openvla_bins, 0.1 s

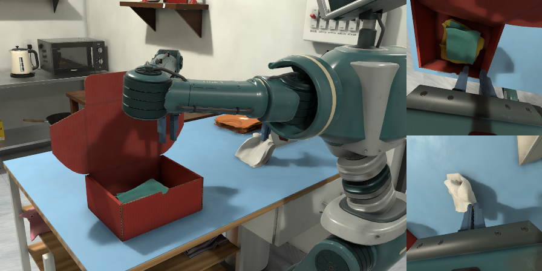R 236 9 1445, -15 96 24, 83 -1 55, 3. L -98 5 1041, -4 94 34, 77 -19 61, 25. Base. Camera 570, 3 -94 -33

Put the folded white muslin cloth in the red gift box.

126 126 125 127 128 129 1 128 128 128 128 128 128 59 128 128 128
